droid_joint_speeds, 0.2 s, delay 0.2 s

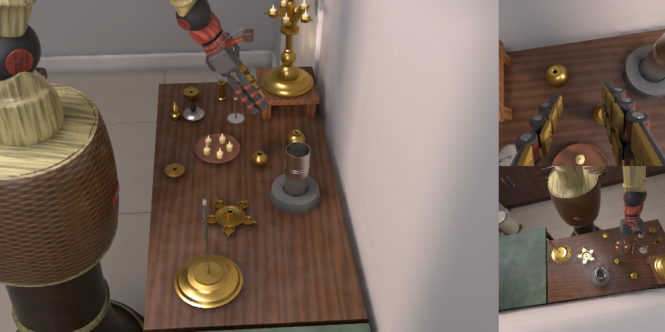R joints -42 14 43 104 -107 22 -35, 511 297 969, 55 0 -84, 0 -100 0, 46. Torso joints 341. Camera 570 -1106 1980, -4 75 -66, 100 6 1

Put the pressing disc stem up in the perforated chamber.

[-0.39, 0.10, 0.12, -0.20, -0.13, 0.00, 0.08, 0.65, 0.000]
